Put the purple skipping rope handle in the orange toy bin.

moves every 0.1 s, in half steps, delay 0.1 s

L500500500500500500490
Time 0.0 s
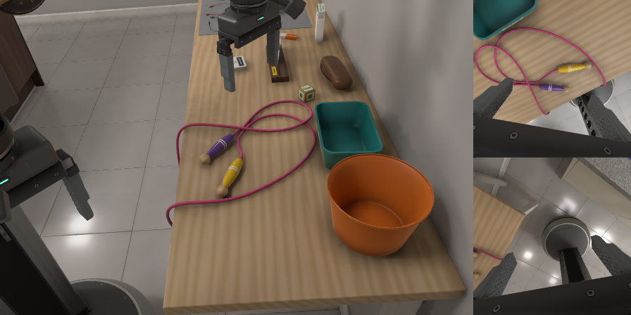C542 R439590315500600500432500427110e384486297 L501597414500600500432500427110e474501463

L494510506497514502500
L487528517493536504479
L481542526490554506500
L476548531487562506484
L478550532486564504500
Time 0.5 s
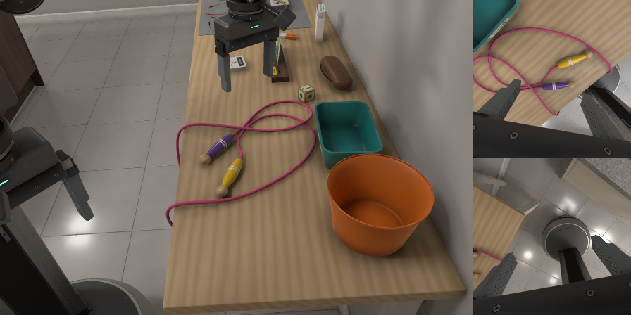C542 R439590315500600500432500427110e384487297 L498604418496600494412493453079e473508471

L476552531485566502489
L478552530484566500500
L477552528484564500490e485526530
L475554529483564499500
L475556529482564497490
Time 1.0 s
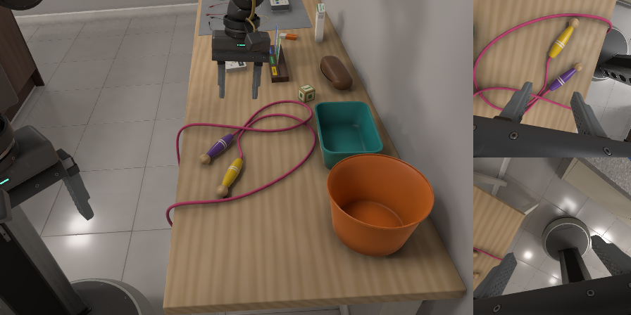C542 R439590315500600500432500427110e384486297 L492618426488598484401490510057e469518481

L475562529481562495500
L475568529481562495497
L475572524482554494500
L477570516485542495500
L484550508492524498500
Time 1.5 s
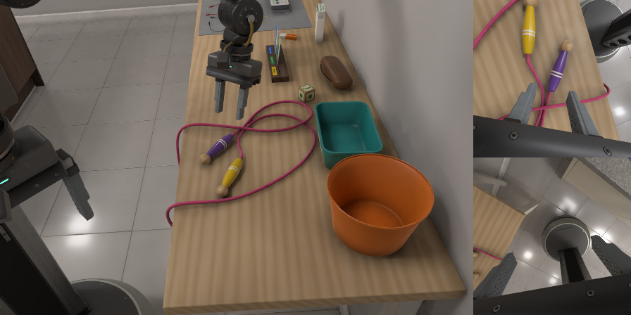C542 R439590315500600500432500427110e384486297 L486635432482595476417499556044e469525483

L492524502
hold
hold
L500498500
L499502498
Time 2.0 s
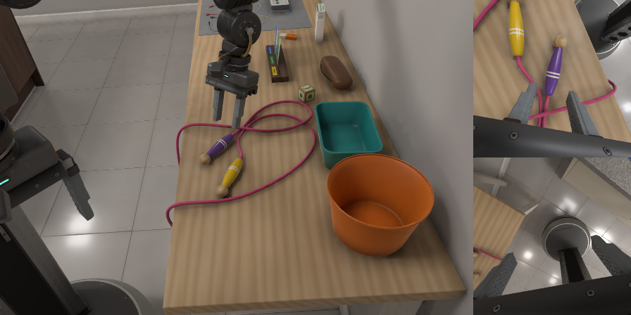C542 R439590315500600500432500427110e384486297 L485638432481595476420500560044e470527483

L492518486499502498500
L483534475
L481546472
L484550477
L491548485
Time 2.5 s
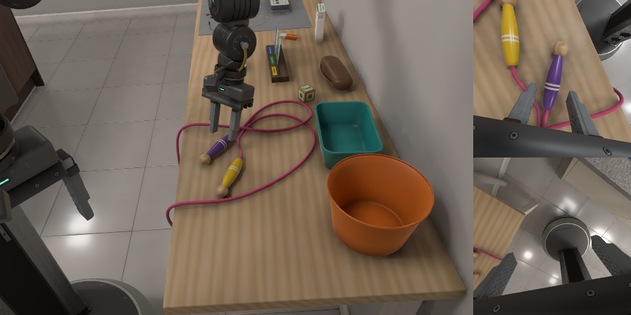C542 R439590315500600500432500427110e384486297 L482647428482595475420500560044e472537483

L496540493
L499522498
hold
L497500499500500500483
L497500499
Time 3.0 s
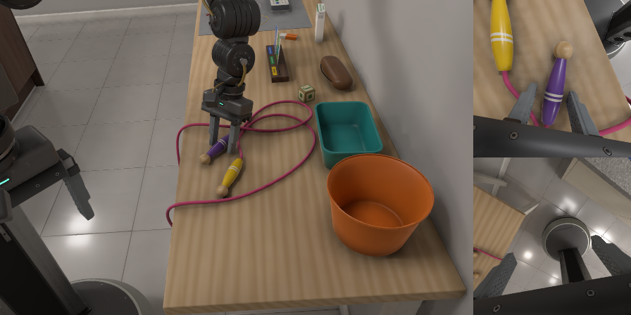C542 R439590315500600500432500427110e384486297 L482652427482595475420500560044e472543483

hold
hold
L500500500500500500473
hold
hold
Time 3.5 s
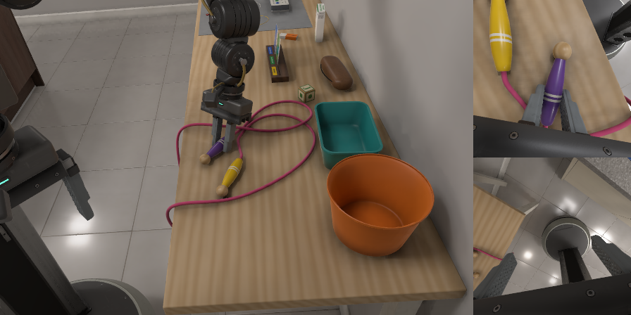C542 R439590315500600500432500427110e384486297 L481652427482595475420500560023e472542483

hold
L491476489502500499500
L483452475502496499500
L477434462505490497500
L474432450507486496500
L480430444507482496500
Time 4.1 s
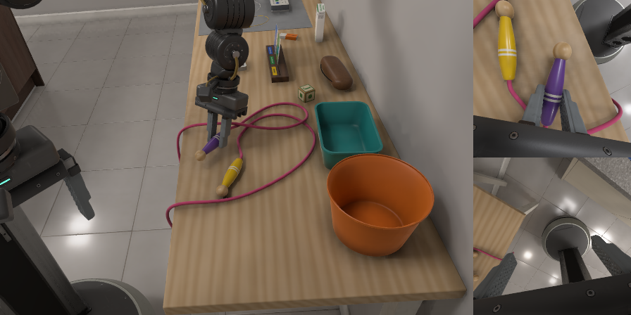C542 R439590315500600500432500427110e384486297 L478642421484596477418500557023e472537483

L489436443508482498500
R500500500 L506456459508486498500
L516476476506490499500
L521488485504492500500
L522488487504492500500
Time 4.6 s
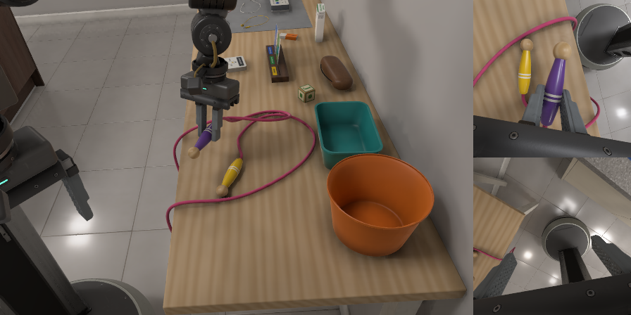C542 R439590315500600500432500427110e384486297 L478631411489598481411499546023e474548481

L521488485506494499500
L521488485506494499500
L521490485504494500500e518522475
L524490485504492500500e520492476
L524486485504492500500e522482475
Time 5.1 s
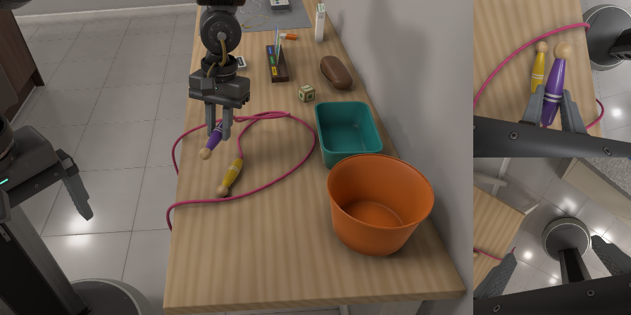C542 R439590315500600500432500427110e384486297 L484628407491598484409498540023e478555476

L524486485504492500500e522478475
L524486485505494497500e520478476
L524488485505494497500e520474476
L524488485504494500500e517478478
L526488484504492500500e518480475
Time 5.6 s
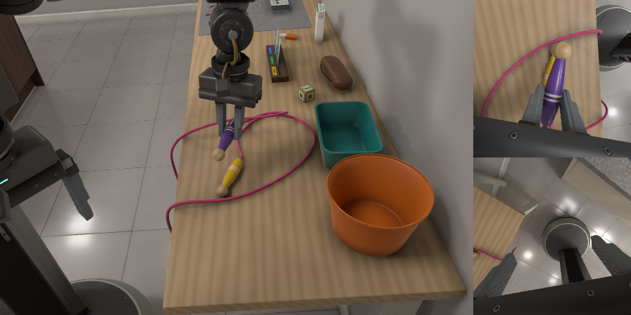C542 R439590315500600500432500427110e384486297 L490625404493599488406497535023e483550469

L529486482506490499500e522478470
L547480474510486497500e529466452
Re500498500 L566474462513480494500e537454431
L582470455516476495500e540446412
L591472449519472493500e539446399
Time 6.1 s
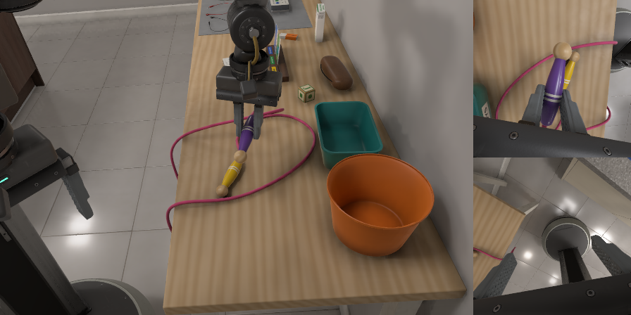C542 R439590315500600500432500427110e384486297 L502620397496600495403497522023e490541455

L593474446518468491500e534444386
L595478445519468489500e526440374
L596482446519468489500e516438364
L598484445519466486500e507448353
L600484444518466484500e499470344
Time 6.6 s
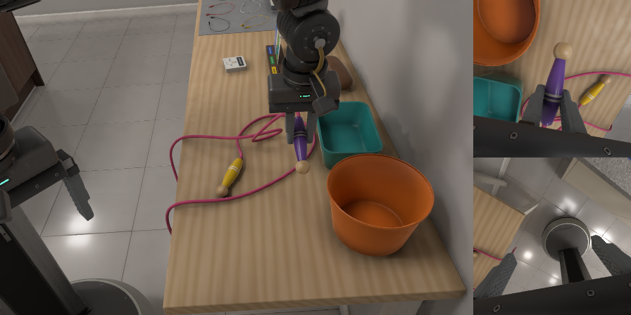C542 R439590315500600500432500427110e384486297 L526614384502599510400502494023e496526423

L598488445518466484500e491498335
L585494451515470486500e483520344
L568498459513476487500
L541500475508486490500
L516502488
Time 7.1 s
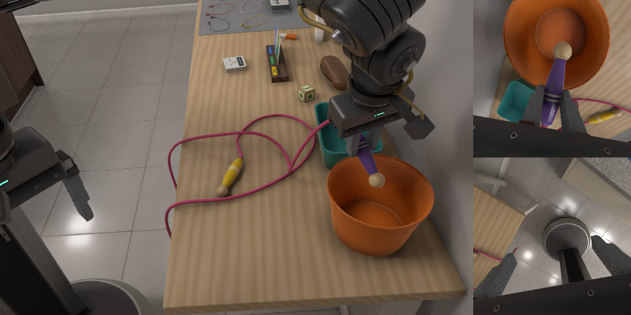C542 R439590315500600500432500427110e384486297 L548611373508596525406516470023e492530387

hold
hold
hold
hold
hold
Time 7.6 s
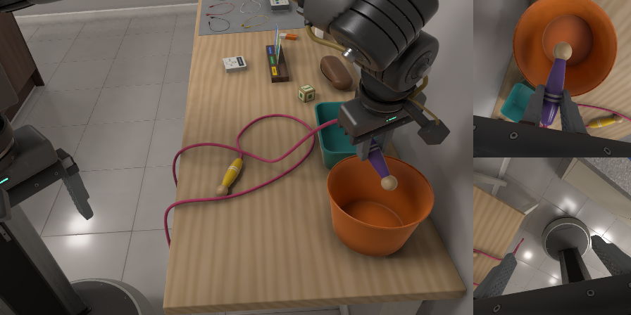C542 R439590315500600500432500427110e384486297 L549611372509596526406517469023e492531386

L496500498
L497500499
hold
hold
L499500498
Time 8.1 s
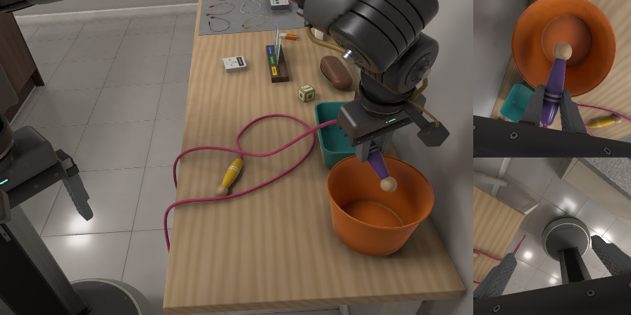C542 R439590315500600500432500427110e384486297 L549612372509596526406517469023e492531386

hold
hold
hold
hold
hold
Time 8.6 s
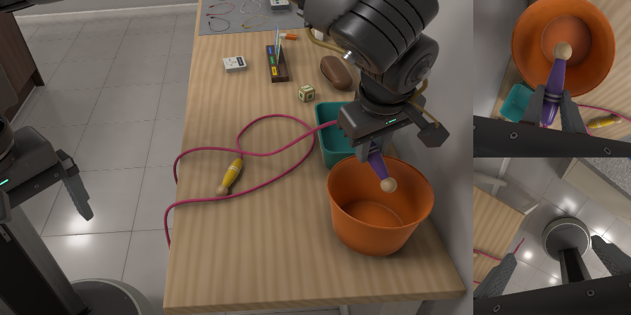C542 R439590315500600500432500427110e384486297 L549612372509596526406517469023e492531386

hold
hold
hold
hold
hold
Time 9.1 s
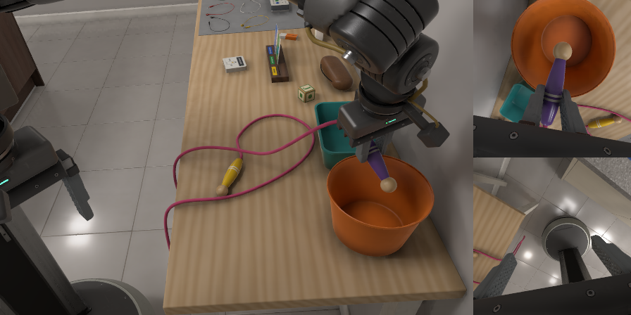C542 R439590315500600500432500427110e384486297 L549612372509596526406517469023e492531386

hold
hold
hold
hold
hold
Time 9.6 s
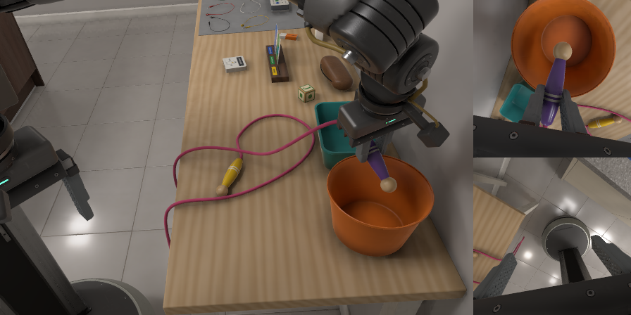C542 R439590315500600500432500427110e384486297 L549612372509596526406517469023e492531386

hold
hold
hold
hold
hold
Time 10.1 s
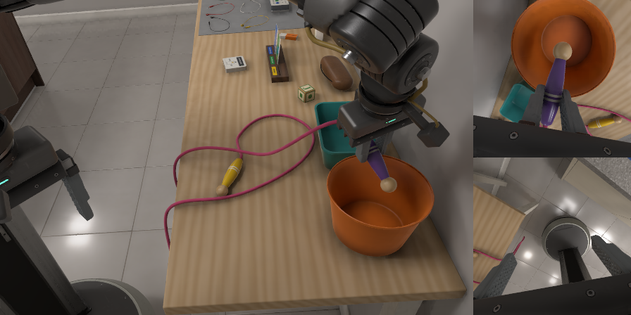C542 R439590315500600500432500427110e384486297 L549612372509596526406517469023e492531386

L500504500
L500526500
L499552503
L500580504
L502594503498502501500
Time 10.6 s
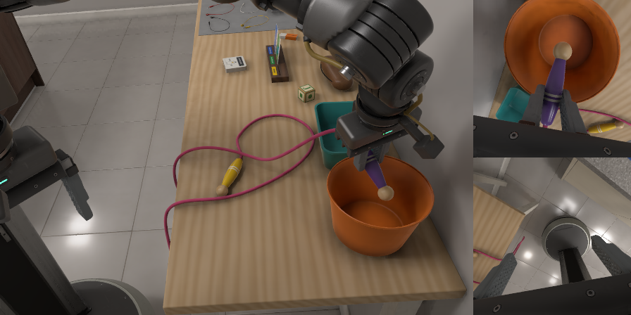C542 R438590315500600500432500427110e384486297 L549621372509596526406517469023e493538386

L500596500
L500586500
L499568498
L501548497
L501526497
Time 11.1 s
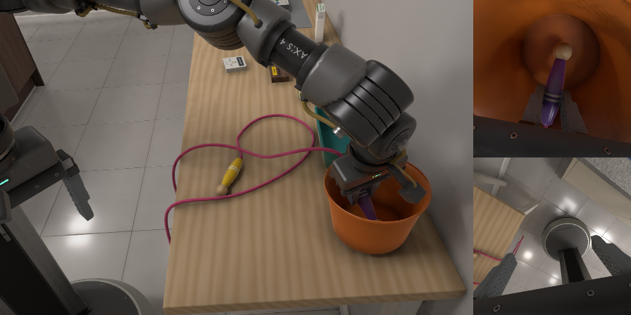C542 R439590315500600500432500427110e384486297 L549641372509596525406516470023e491553382

hold
hold
hold
hold
hold
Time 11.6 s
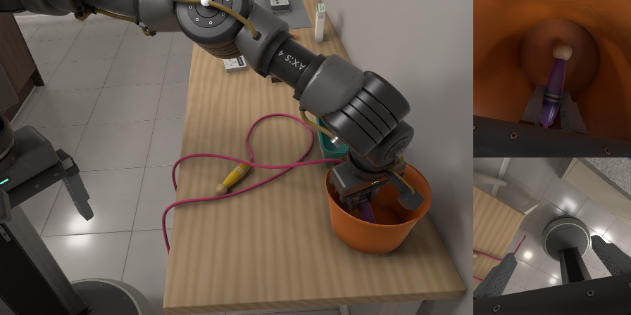C542 R439590315500600500432500427110e384486297 L549642372509596525406516470023e491554382

L501498502
L499496503
hold
hold
L500500500
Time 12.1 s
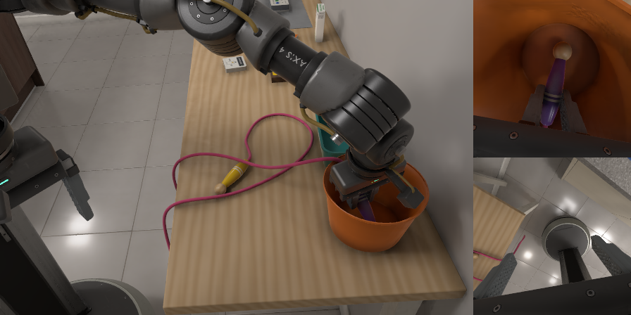C542 R439590315500600500432500427110e384486297 L549642372509596525406516470023e491553383

hold
L500500500
L500500500500498500521
L501502502
L500490500
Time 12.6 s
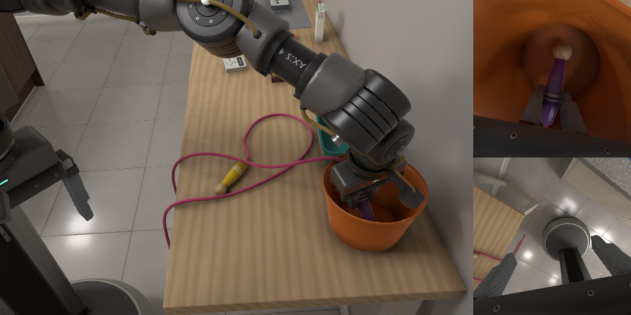C542 R439590315500600500432500427110e384486297 L549642372508596525406516469023e491554382

L499464498
L500434496
L498414497501500497500
L495400491
L493394485500500500500
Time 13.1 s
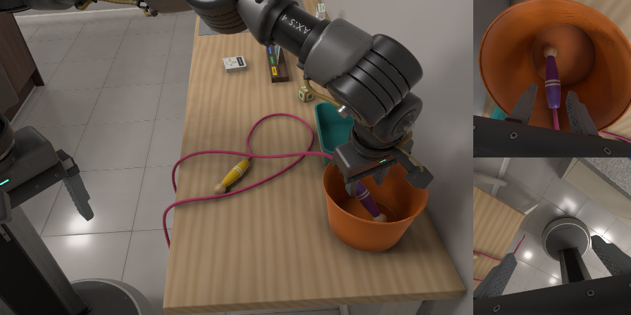C542 R439590315500600500432500427110e384486297 L549626371510596525407518469044e493541386

L491402482
L491420482
L494446487
L499474494
hold
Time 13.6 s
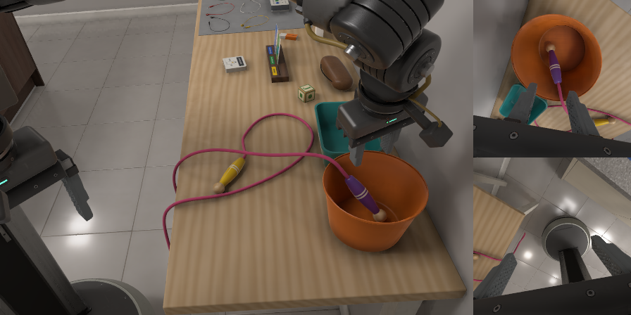C542 R438590315500600500432500427110e384486297 L547608368509596525406517469044e491531383

hold
hold
hold
hold
hold
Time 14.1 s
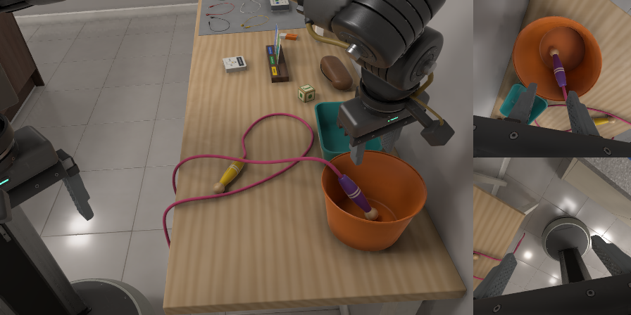C542 R439590315500600500432500427110e384486297 L548608368509596525406517469044e491531383

hold
hold
hold
hold
hold
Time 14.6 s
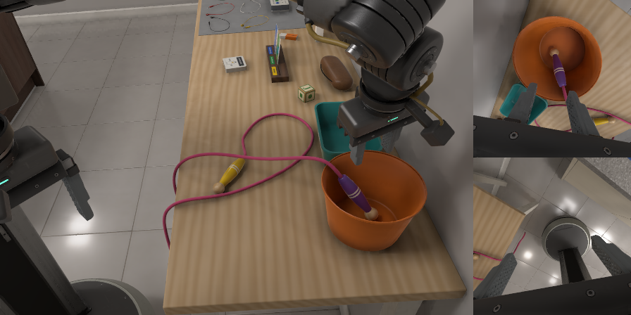C542 R439590315500600500432500427110e384486297 L548608368509596525406517469044e491531383

hold
hold
hold
hold
hold
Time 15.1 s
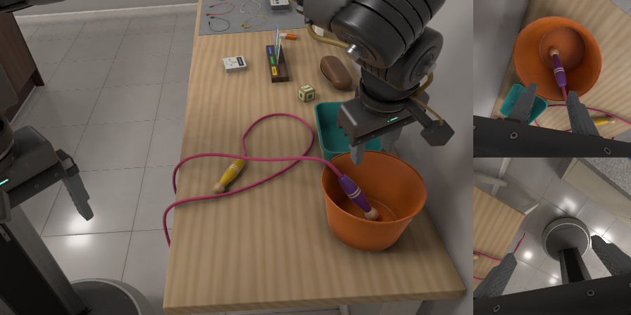C542 R439590315500600500432500427110e384486297 L548608368509596525406517469044e491531383

hold
hold
hold
hold
hold
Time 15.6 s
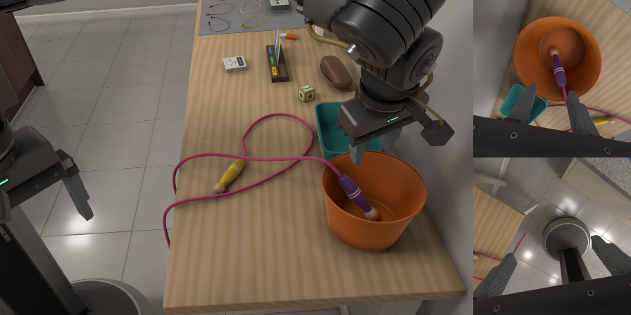C542 R439590315500600500432500427110e384486297 L548608368509596525406517469044e491531383

hold
hold
hold
hold
hold
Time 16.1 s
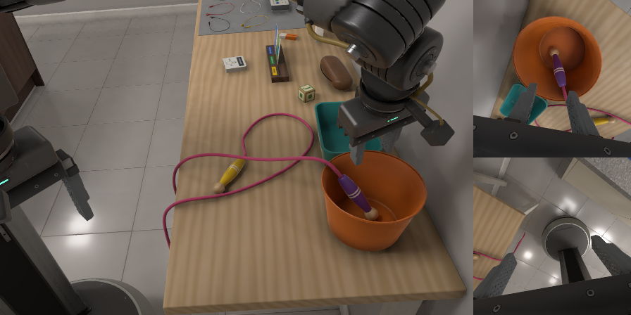C542 R439590315500600500432500427110e384486297 L548608368509596525406517469044e491531383

done
